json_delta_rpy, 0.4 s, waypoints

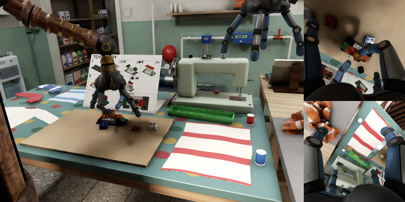R 648 -362 1103, 0 0 -100, 0 100 0, 195, tips 0 -110 179, 109 0 179, 0 109 179, -109 0 179. L 565 193 830, -1 -2 -100, -100 0 1, 38, tips 0 29 161, 129 0 170, 0 -29 162, -127 0 171. Camera -168 -441 1225, 81 48 -35, 49 -87 -5

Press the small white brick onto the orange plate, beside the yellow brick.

{"right": {"position": {"x": 0.2, "y": -1.1, "z": -0.6}, "rotation": {"roll": 0.0, "pitch": 0.1, "yaw": -0.1}, "thumb": {"thumb_x": 0.0, "thumb_y": 0.1, "thumb_z": 0.0}}, "left": {"position": {"x": 15.6, "y": -150.7, "z": -5.5}, "rotation": {"roll": 0.6, "pitch": -0.4, "yaw": 18.6}, "grip": 0.21, "thumb": {"thumb_x": 0.0, "thumb_y": 1.2, "thumb_z": 1.1}, "index": {"index_x": 16.5, "index_y": 0.0, "index_z": -12.2}, "middle": {"middle_x": 0.0, "middle_y": -1.2, "middle_z": 1.2}, "ring": {"ring_x": -18.9, "ring_y": 0.0, "ring_z": -13.6}}}
